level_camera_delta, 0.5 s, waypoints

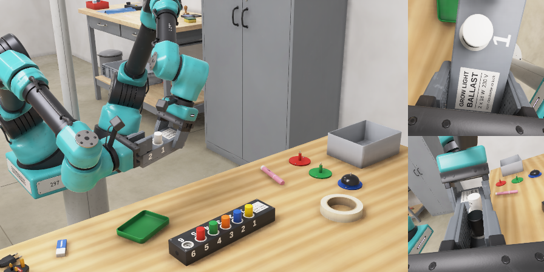R -166 499 1203, 70 -7 71, 71 18 -68, 19. L -111 532 1294, -36 91 -19, -76 -16 63, 60. Camera 732, -1 38 93, 100 3 0

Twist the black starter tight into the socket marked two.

R500500500497522504481 L501498500499500501490
